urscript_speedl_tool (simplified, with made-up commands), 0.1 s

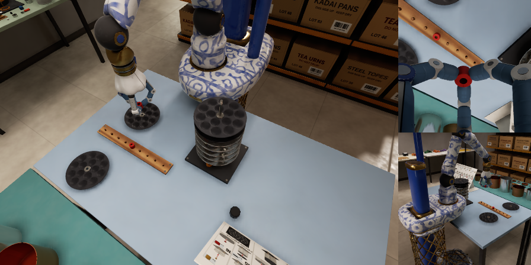R -209 506 467, 0 100 0, 91 0 -41, 15, tips 0 -17 132, 13 7 133, -14 7 132. Base. Camera 1515, -2 82 58, 100 3 0

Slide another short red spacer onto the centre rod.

speedl(in_tool([0.018, 0.199, -0.128, -0.02, 0.02, -0.55]), a=5)
rq_move(254)
set_thumb([0.000, 0.000, 0.000])
set_index([0.000, 0.000, 0.000])
set_middle([0.000, 0.000, 0.000])
set_base([0.000, 0.000, 0.00])
